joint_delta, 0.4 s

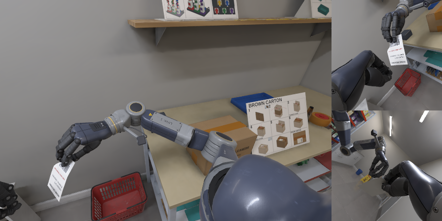R joints 56 67 -73 87 -36 63 95, 486 -82 314, 19 75 -63, -12 66 74, 0, tips 15 42 124, 21 54 125, 4 54 125, -12 49 121, -28 52 109. L joints 39 59 -50 109 72 -78 0, 471 51 286, 11 -31 -95, -59 75 -31, 0, tips 14 -41 124, 21 -50 125, 4 -50 125, -13 -51 121, -28 -53 109. Torso joints 631. Base. Head -46 33. Camera 96 -65 663, 58 -61 -54, -72 -69 0

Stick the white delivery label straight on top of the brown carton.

R504498501499502506498501t499507498i500494498m500498499r499500500l500500500 L495503498501495501507500t501496499i500501500m500500499r500500500l500500500 B498484486 E500500
